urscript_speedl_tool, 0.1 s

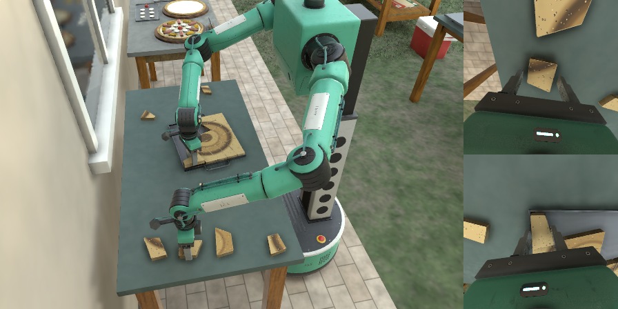R -171 998 1075, 0 100 1, -50 0 86, 42. L -148 1007 668, -1 100 0, -5 0 100, 74. Base. Camera 1039, -1 67 74, 100 1 0

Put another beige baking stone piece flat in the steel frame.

speedl(in_tool([-0.009, 0.000, 0.029, 0.00, 0.00, 0.00]), a=5) # right
rq_move(180) # right
speedl(in_tool([-0.003, -0.003, 0.015, 0.00, 0.00, 0.00]), a=5) # left
rq_move(85) # left
set_base([0.000, 0.000, 0.00])
